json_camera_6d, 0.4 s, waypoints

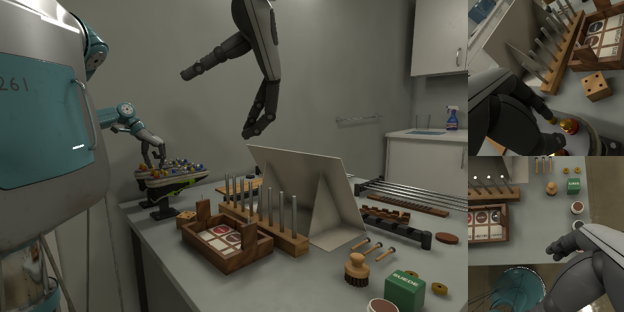R -20 -79 386, -66 61 44, 74 63 22, 96, tips 15 -12 123, 21 106 124, 4 106 125. L -298 33 1006, 4 98 18, -100 3 6, 12, tips 16 -28 124, 15 -66 126, 7 -44 74. Base. Camera 416, -4 -98 -18
{"right": {"position": [-0.020, -0.079, 0.386], "rotation": [0.142, -0.471, 0.871, 0.742, 0.633, 0.221], "gripper": 0.096, "thumb": [0.015, -0.012, 0.123], "index": [0.021, 0.106, 0.124], "middle": [0.004, 0.106, 0.125]}, "left": {"position": [-0.298, 0.033, 1.006], "rotation": [-0.056, 0.185, -0.981, -0.998, 0.031, 0.062], "gripper": 0.012, "thumb": [0.016, -0.028, 0.124], "index": [0.015, -0.066, 0.126], "middle": [0.007, -0.044, 0.074]}, "base": [0.000, 0.000, 0.000]}

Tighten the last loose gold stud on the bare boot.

{"right": {"position": [-0.020, -0.079, 0.386], "rotation": [0.142, -0.471, 0.871, 0.742, 0.633, 0.221], "gripper": 0.096, "thumb": [0.015, -0.012, 0.123], "index": [0.021, 0.106, 0.124], "middle": [0.004, 0.106, 0.125]}, "left": {"position": [-0.302, 0.031, 1.011], "rotation": [0.402, 0.149, -0.903, -0.915, 0.110, -0.389], "gripper": 0.012, "thumb": [0.016, -0.028, 0.125], "index": [0.015, -0.066, 0.126], "middle": [0.007, -0.044, 0.074]}, "base": [0.000, 0.000, 0.000]}
